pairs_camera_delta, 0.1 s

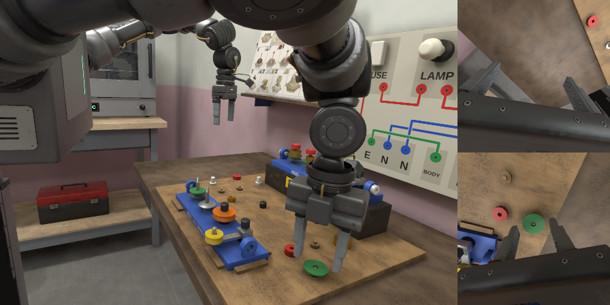R 144 167 450, -5 96 26, 84 18 -52, 51. L -17 -118 994, -5 97 25, -39 21 -89, 110. Camera 316, 5 -97 -26

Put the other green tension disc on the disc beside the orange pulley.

R: position x=-1 y=+5 z=+1 rotation rx=+0.1 ry=+0.0 rz=-0.1 | L: position x=+0 y=+0 z=+0
